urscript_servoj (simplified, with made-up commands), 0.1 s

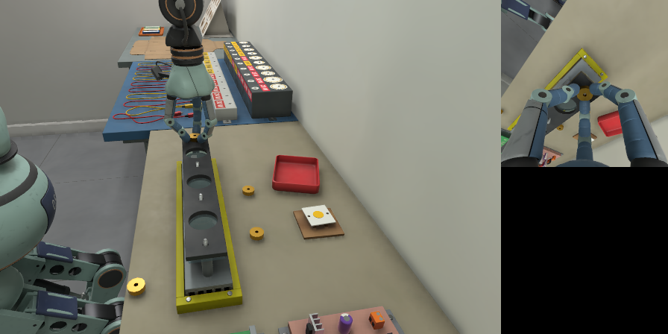R joints 20 9 123 5 38 -21, 344 -130 102, 0 -1 -100, 100 -4 0, 18, tips 0 -17 146, 15 8 146, -14 9 146. Torso joints 197. Base. Camera 142 -744 414, 41 75 -52, 88 -47 1
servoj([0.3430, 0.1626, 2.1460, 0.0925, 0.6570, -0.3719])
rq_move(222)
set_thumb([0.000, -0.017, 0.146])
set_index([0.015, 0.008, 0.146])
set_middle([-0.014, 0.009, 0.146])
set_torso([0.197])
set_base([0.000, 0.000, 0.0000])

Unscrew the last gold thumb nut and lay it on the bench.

servoj([0.3395, 0.1559, 2.1532, 0.0921, 0.6472, -0.8392])
rq_move(250)
set_thumb([0.000, -0.002, 0.139])
set_index([-0.005, -0.004, 0.133])
set_middle([0.006, 0.001, 0.134])
